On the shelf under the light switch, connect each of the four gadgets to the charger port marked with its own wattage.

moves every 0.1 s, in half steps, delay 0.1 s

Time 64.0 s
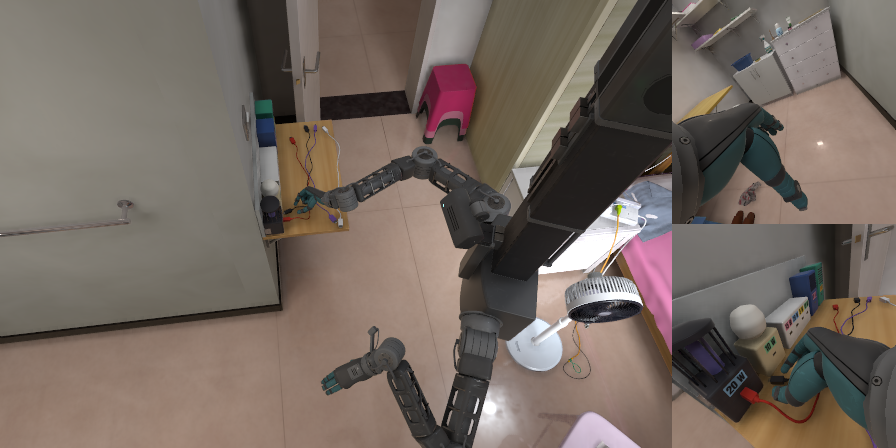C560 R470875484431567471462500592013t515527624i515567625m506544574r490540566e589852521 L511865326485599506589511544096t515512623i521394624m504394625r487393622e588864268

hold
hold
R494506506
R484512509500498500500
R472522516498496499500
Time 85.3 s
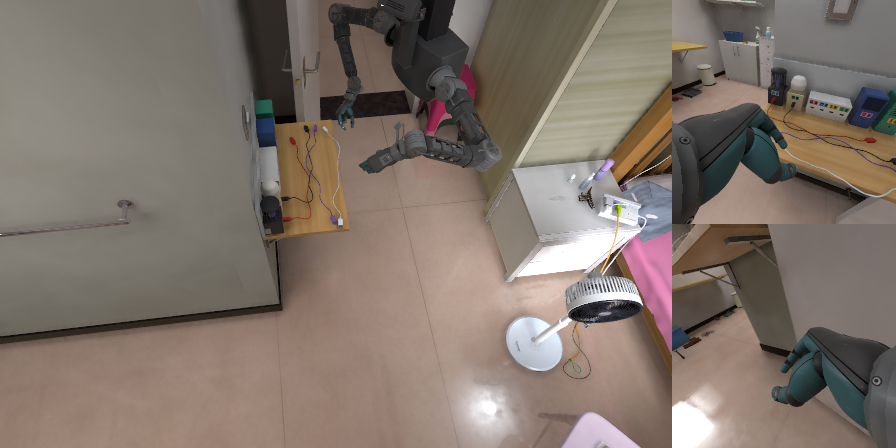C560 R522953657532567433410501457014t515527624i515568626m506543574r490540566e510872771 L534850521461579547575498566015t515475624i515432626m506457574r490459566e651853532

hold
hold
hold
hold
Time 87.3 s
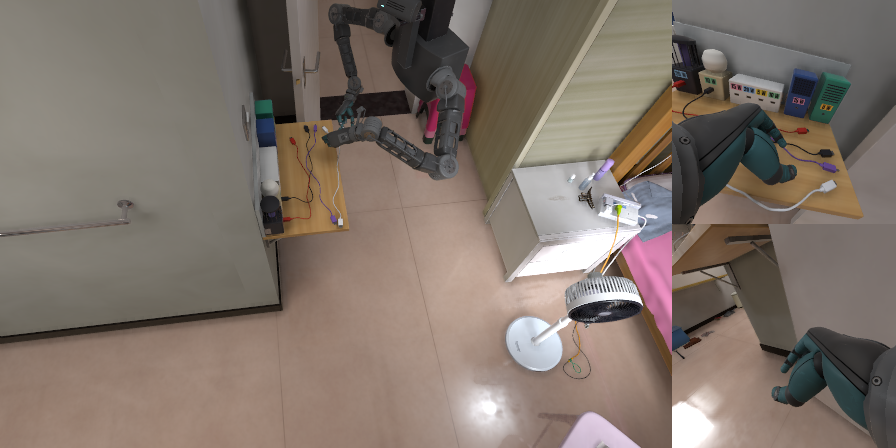C560 R522953656532567433410501457014t515527624i515568626m506543574r490540566e510872771 L497868570467571563588498547019t515477624i515429626m506457574r490459566e613878536

L440530579503510505500
L451524566503508503500
L465518549503506503500
L481510525
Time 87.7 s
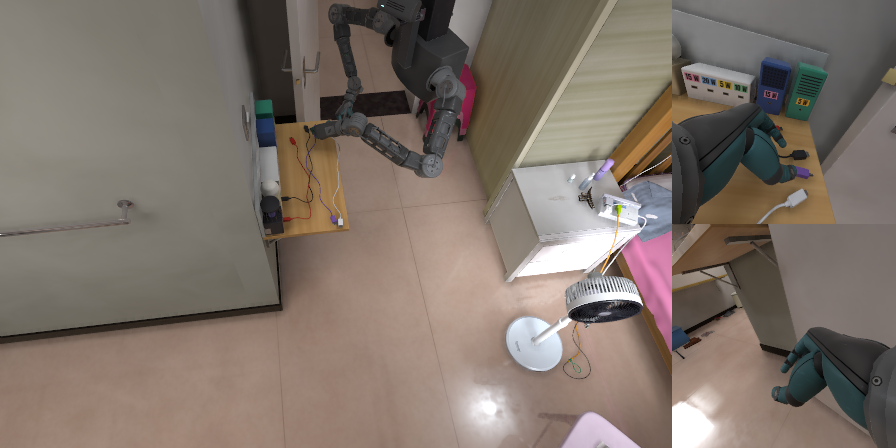C560 R522953656532567433410501457014t515527624i515568626m506543574r490540566e510872771 L485874586471568567591499540019t515477624i515429626m506457574r490459566e601884542

hold
hold
hold
hold
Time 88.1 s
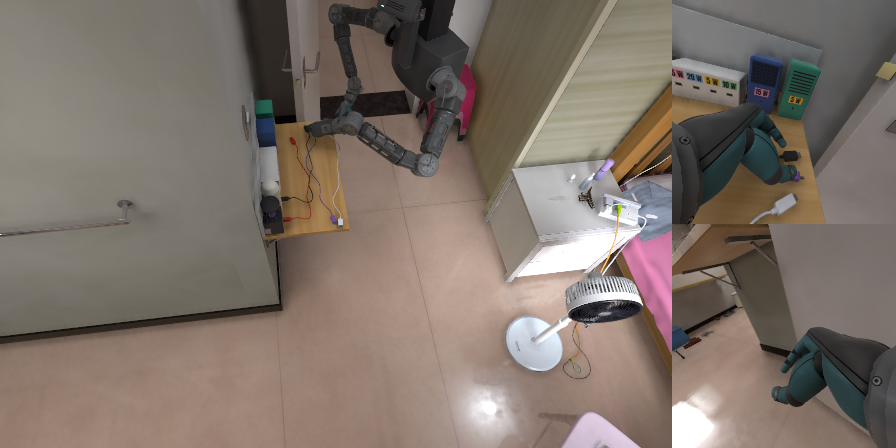C560 R522953656532567433410501457014t515527624i515568626m506543574r490540566e510872771 L483876590471567568592500539019t515477624i515429626m506457574r490459566e598885544

hold
L493504502500498500500
L484510505500494500500
L470516509500488500500e482502511
L463520511502486501500e477504513
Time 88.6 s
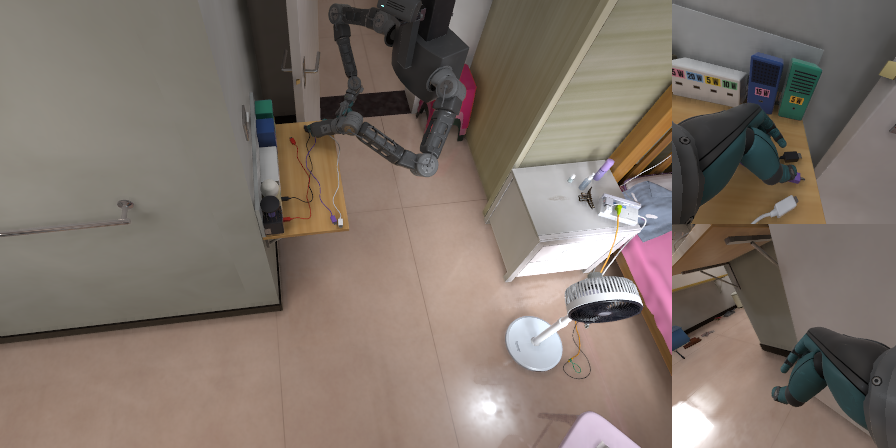C560 R522953656532567433410501457014t515527624i515568626m506543574r490540566e510872771 L482876590470567568591500541019t515477624i515429626m506457574r490459566e597885545

L463526511502486501500
L472530509500488500500
L484526505
L493520502500496500500
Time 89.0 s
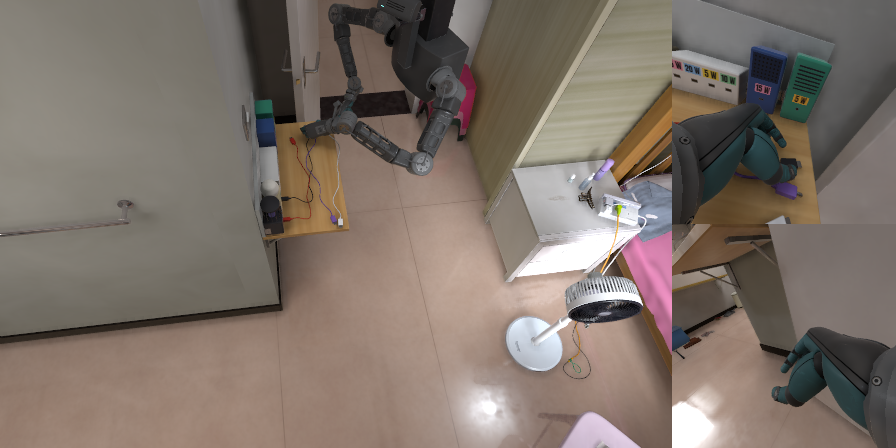C560 R522953656532567433410501457014t515527624i515568626m506543574r490540566e510872771 L474881592464567565587500549019t515477624i515429626m506457574r490459566e593887548

L498516499
L500514500
L500510500
hold
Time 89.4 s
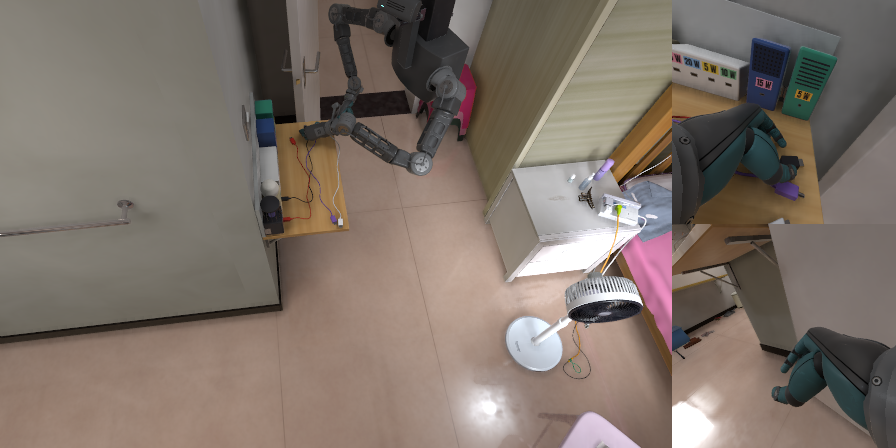C560 R522953656532567433410501457014t515527624i515568626m506543574r490540566e510872771 L473885592462567564586500551019t515477624i515429626m506457574r490459566e593889549

hold
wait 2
L500504500
L500506500
L500508500
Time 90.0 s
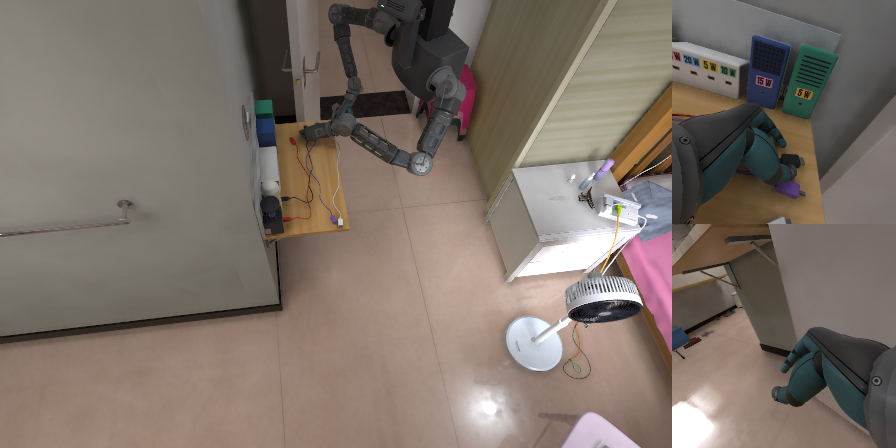C560 R522953656532567433410501457014t515527624i515568626m506543574r490540566e510872771 L473886592462567564586500551019t515477624i515429626m506457574r490459566e593889549

L500508500
L502510501
L500498500
hold
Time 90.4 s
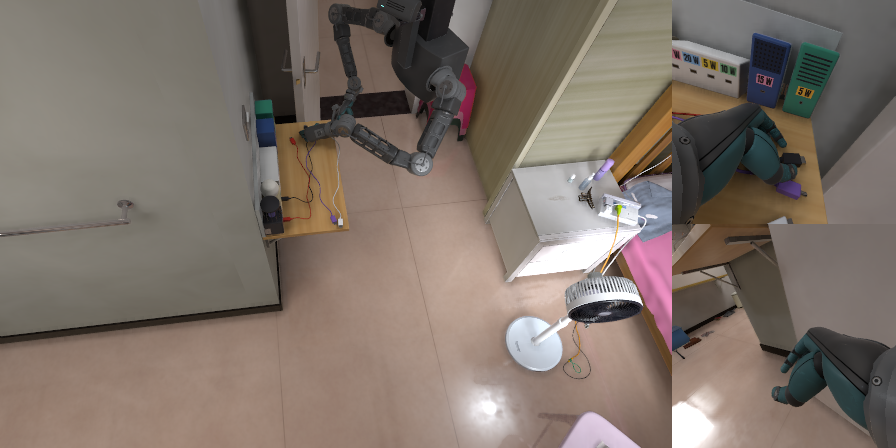C560 R522953656532567433410501457014t515527624i515568626m506543574r490540566e510872771 L473887592462567564586500551018t516476624i515429626m506457574r490459566e594889549

hold
L502500501
R500500500
hold
hold
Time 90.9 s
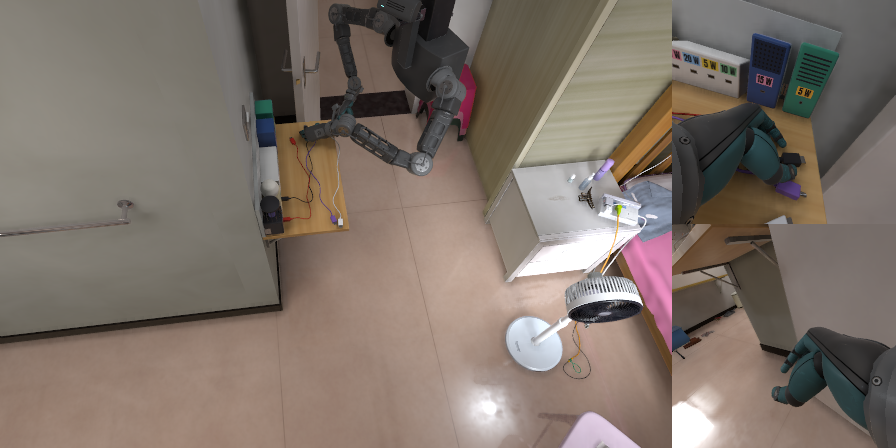C560 R522953656532567433410501457014t515527624i515568626m506543574r490540566e510872771 L473886592462567564586500551019t515477624i515429626m506457574r490459566e594889549

hold
Lt500496500i500506500
hold
Lt500496500i501507499
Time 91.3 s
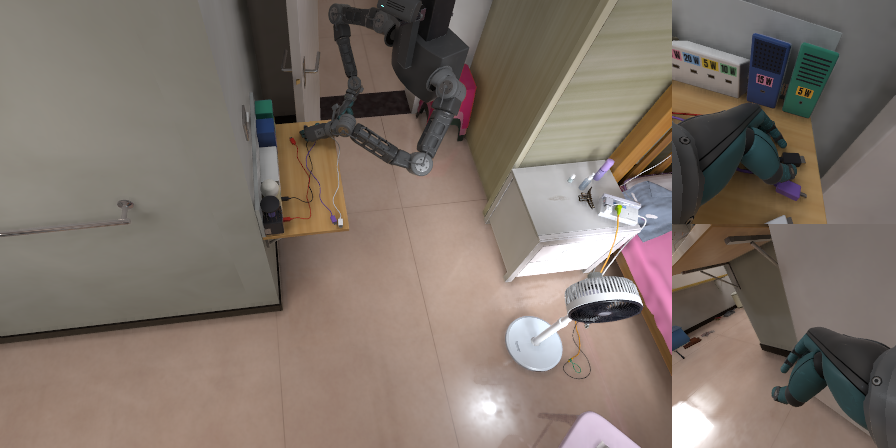C560 R522953656532567433410501457014t515527624i515568626m506543574r490540566e510872771 L473886592462567564586500551015t515475624i515432626m506457574r490459566e594889549

Lt500496500i501507499
hold
Lt500497500i500503500
Lt500499500i499500500
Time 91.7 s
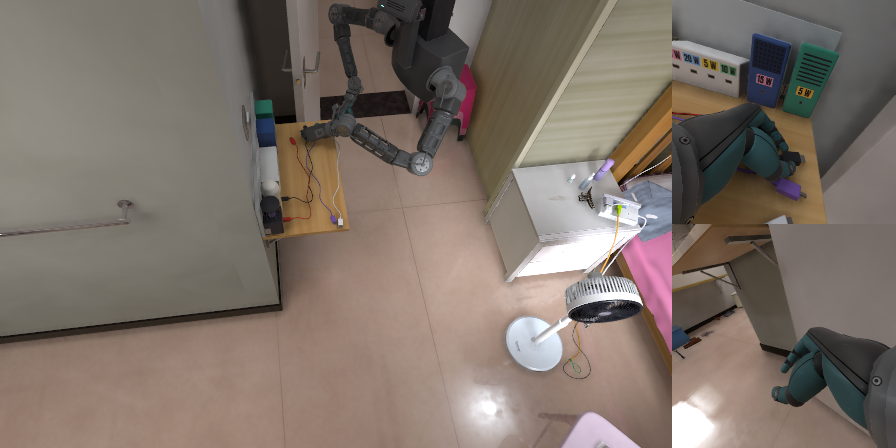C560 R522953656532567433410501457014t515527624i515568626m506543574r490540566e510872771 L473886592462567564586500551008t515471624i516439625m506457574r490459566e594889549

Lt500495499i500504499m500500499r500500499
Lt500491497i501508497m500500497r500500497
Lt501490497i502510497
Lt501490497i502510497m500500497r500500497
Lm500500497r500500497
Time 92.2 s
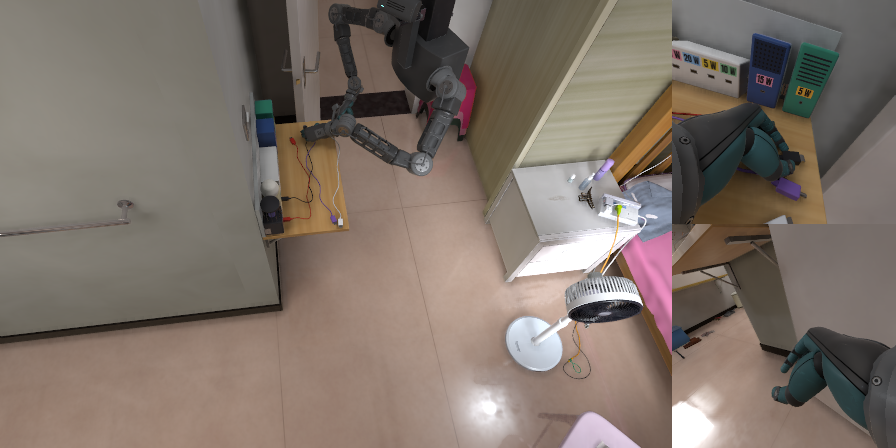C560 R522953656532567433410501457014t515527624i515568626m506543574r490540566e510872771 L473886592462567564586500551006t515470624i516440625m506457572r490459564e594889549

Lm500500497
Lm500500497r500500497
hold
L500498500m500500497r500499497
L500490500500496500500
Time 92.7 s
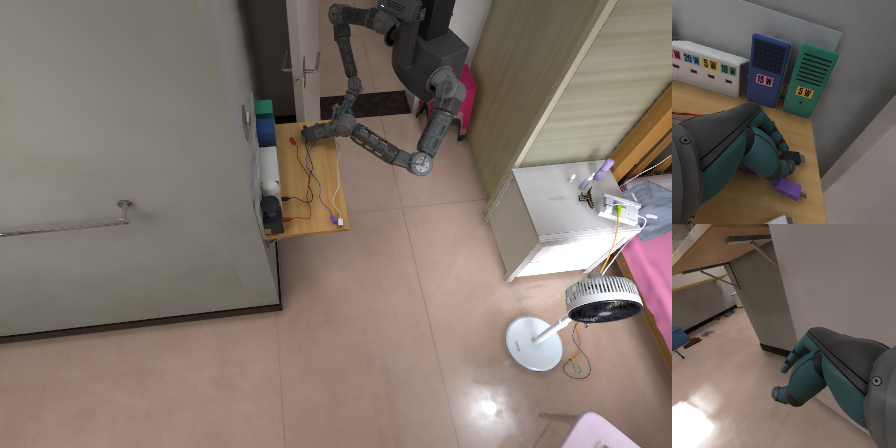C560 R522953656532567433410501457014t515527624i515568626m506543574r490540566e510872771 L473886592462567564586500551006t515469624i516440625m506457567r490459559e594889549

L500480500500490500500m500500497r500499498
L500472500500480500500
L499470497500472500500
L497472495500466500500m500499499r500499499
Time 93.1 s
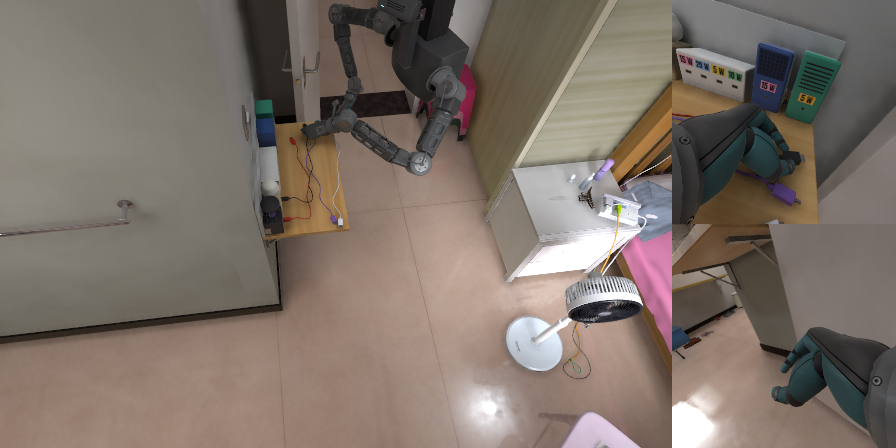C560 R522953656532567433410501457014t515527624i515568626m506543574r490540566e510872771 L473882592456567560581499559006t515469624i516440625m507456564r490458556e593889549

L496476494500464500500
L494482494500462500500
L492486493500460500500
L492488491500460500500
